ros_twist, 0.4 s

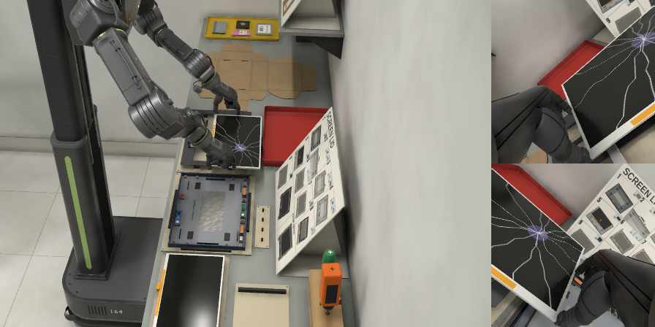R 383 -182 72, 1 5 -100, 100 1 1, 39, tips 9 5 105, 11 77 106, 5 37 61, -8 34 54, -18 33 49. L 380 90 72, 1 -5 -100, -100 -2 -1, 38, tips 9 -5 104, 11 -73 105, 5 -37 61, -8 -34 54, -18 -33 49. Base. Camera 513 -1693 1340, -3 77 -64, 100 5 2

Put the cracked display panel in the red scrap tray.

right_twist: {linear: {x: 0.084, y: 0.182, z: -0.004}, angular: {x: 0.00, y: -0.02, z: 0.00}}
right_gripper: {position: 0.039}
right_thumb: {thumb_x: 0.000, thumb_y: 0.000, thumb_z: 0.000}
right_index: {index_x: 0.000, index_y: 0.000, index_z: 0.000}
right_middle: {middle_x: 0.000, middle_y: 0.000, middle_z: 0.000}
right_ring: {ring_x: 0.000, ring_y: 0.000, ring_z: 0.000}
right_little: {little_x: 0.000, little_y: 0.000, little_z: 0.000}
left_twist: {linear: {x: 0.085, y: 0.183, z: -0.004}, angular: {x: 0.00, y: -0.01, z: 0.01}}
left_gripper: {position: 0.037}
left_thumb: {thumb_x: 0.000, thumb_y: 0.000, thumb_z: 0.000}
left_index: {index_x: 0.000, index_y: 0.000, index_z: 0.000}
left_middle: {middle_x: 0.000, middle_y: 0.000, middle_z: 0.000}
left_ring: {ring_x: 0.000, ring_y: 0.000, ring_z: 0.000}
left_little: {little_x: 0.000, little_y: 0.000, little_z: 0.000}
cmd_vel: {linear: {x: 0.000, y: 0.001}, angular: {z: 0.001}}
